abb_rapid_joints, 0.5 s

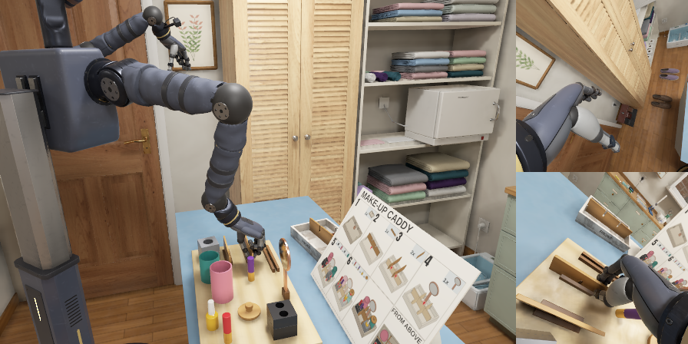R joints 14 86 -92 111 -16 -54 148, 223 -504 46, 0 0 -100, 67 -74 0, 2, tips 15 35 125, 24 52 125, 6 52 125, -10 40 66, -22 39 60. L joints 103 20 -71 86 67 -98 61, 590 41 577, 0 0 -100, -100 0 0, 96, tips 15 12 123, 21 -106 124, 4 -106 125, -13 -107 122, -28 -104 102. Torso joints 916. Base. Camera -603 -1008 632, 82 47 -32, 49 -87 -3
T_ROB_R: MoveAbsJ [14.2,85.7,-91.8,111.4,-15.8,-54.0,147.8], vmax, fine, tool0;
T_ROB_R: g_MoveTo 2.5;
T_ROB_R: Set_thumb [15.1,34.6,124.6];
T_ROB_R: Set_index [23.7,51.7,125.4];
T_ROB_R: Set_middle [6.1,52.4,125.3];
T_ROB_R: Set_ring [-10.2,40.0,66.0];
T_ROB_R: Set_little [-21.7,38.6,59.8];
T_ROB_L: MoveAbsJ [103.0,19.6,-70.9,86.5,66.6,-98.4,61.4], vmax, fine, tool0;
T_ROB_L: g_MoveTo 96.0;
T_ROB_L: Set_thumb [15.1,12.0,123.1];
T_ROB_L: Set_index [21.1,-105.7,124.2];
T_ROB_L: Set_middle [4.0,-106.2,125.3];
T_ROB_L: Set_ring [-12.5,-106.9,121.6];
T_ROB_L: Set_little [-28.1,-104.4,102.2];
Set_torso [915.6];
Set_base [0.0,0.0,0.0];

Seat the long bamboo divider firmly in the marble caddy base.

T_ROB_R: MoveAbsJ [14.3,88.1,-91.4,114.1,-15.2,-54.1,147.1], vmax, fine, tool0;
T_ROB_R: g_MoveTo 0.0;
T_ROB_R: Set_thumb [22.3,83.5,93.0];
T_ROB_R: Set_index [17.3,27.7,111.1];
T_ROB_R: Set_middle [4.3,31.1,109.9];
T_ROB_R: Set_ring [-10.2,40.6,61.4];
T_ROB_R: Set_little [-20.2,39.4,55.3];
T_ROB_L: MoveAbsJ [103.0,19.6,-70.9,86.5,66.7,-98.4,61.4], vmax, fine, tool0;
Set_base [0.1,0.0,0.0];
